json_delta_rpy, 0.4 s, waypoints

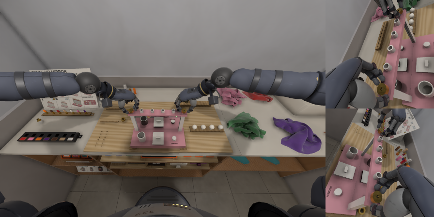R 490 -109 1044, 0 0 -100, 31 95 0, 28, tips 15 25 124, 24 68 126, 6 68 126, -10 41 66, -22 39 59. L 491 161 1045, 1 1 -100, -61 79 0, 28, tips 15 -26 124, 24 -69 125, 6 -68 125, -10 -40 65, -22 -39 59. Base. Head 0 48. Camera 129 -1 1455, 67 0 -74, 0 -100 0

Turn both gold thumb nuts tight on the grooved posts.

{"right": {"rotation": {"roll": -0.1, "pitch": -0.1, "yaw": 32.6}, "grip": 0.28, "thumb": {"thumb_x": 0.0, "thumb_y": 0.4, "thumb_z": 0.0}, "index": {"index_x": 0.0, "index_y": 0.1, "index_z": 0.0}, "middle": {"middle_x": 0.0, "middle_y": -0.6, "middle_z": -0.1}, "ring": {"ring_x": 0.0, "ring_y": 0.0, "ring_z": -1.4}, "little": {"little_x": 0.2, "little_y": 0.0, "little_z": -0.3}}, "left": {"position": {"x": 0.7, "y": 0.5, "z": -1.3}, "rotation": {"roll": 0.0, "pitch": 0.2, "yaw": 32.6}, "thumb": {"thumb_x": 0.3, "thumb_y": -0.5, "thumb_z": 0.1}, "index": {"index_x": 0.0, "index_y": -0.1, "index_z": 0.0}, "middle": {"middle_x": 0.0, "middle_y": 0.2, "middle_z": 0.0}, "ring": {"ring_x": 0.0, "ring_y": 0.0, "ring_z": 0.2}, "little": {"little_x": 0.8, "little_y": -0.9, "little_z": -1.0}}, "base": {"forward": 0.3, "left": 0.0, "turn_left": 0.0}}
